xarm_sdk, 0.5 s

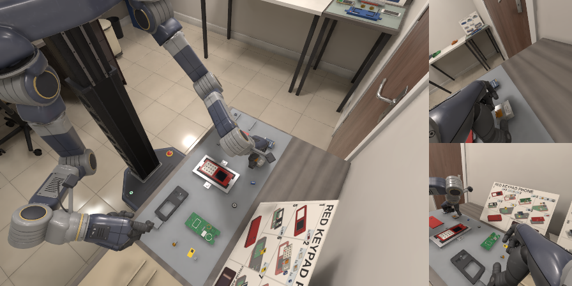R 419 -267 136, 6 53 -85, 95 22 21, 29, tips 16 16 107, 16 77 108, 6 43 74, -10 40 66, -21 40 59. L 571 152 27, 17 -1 -98, -2 -100 0, 30, tips 16 -16 107, 16 -78 108, 6 -43 74, -10 -40 66, -22 -39 60. Base. Camera 685 -276 736, -34 45 -82, 81 58 -2
right.set_servo_cartesian([418.8, -267.2, 136.1, 166.3, -29.4, 109.9])
right.set_gripper_position(260)
right.move_thumb(16.2, 15.8, 107.1)
right.move_index(16.4, 77.2, 107.9)
right.move_middle(6.5, 43.2, 73.9)
right.move_ring(-10.3, 40.5, 65.9)
right.move_little(-21.3, 39.6, 59.0)
left.set_servo_cartesian([571.2, 151.8, 26.5, 179.8, -10.1, -1.2])
left.set_gripper_position(266)
left.move_thumb(16.0, -15.8, 107.0)
left.move_index(15.9, -78.2, 107.9)
left.move_middle(6.0, -43.4, 73.9)
left.move_ring(-9.8, -40.3, 65.8)
left.move_little(-21.5, -39.1, 59.7)
base.move(0.0, 0.0, 0.0)

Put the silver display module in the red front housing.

right.set_servo_cartesian([419.5, -266.2, 136.6, 166.3, -29.4, 109.9])
right.set_gripper_position(263)
right.move_thumb(16.1, 15.7, 107.1)
right.move_index(16.4, 76.8, 107.9)
right.move_middle(6.5, 43.5, 73.6)
right.move_ring(-10.3, 40.7, 65.7)
right.move_little(-21.7, 39.7, 58.3)
left.set_servo_cartesian([571.6, 153.5, 22.7, 179.8, -10.1, -1.3])
left.set_gripper_position(268)
left.move_thumb(15.9, -15.8, 107.0)
left.move_middle(6.1, -43.5, 74.0)
left.move_little(-21.4, -39.1, 59.8)
base.move(-0.1, 0.0, 0.0)
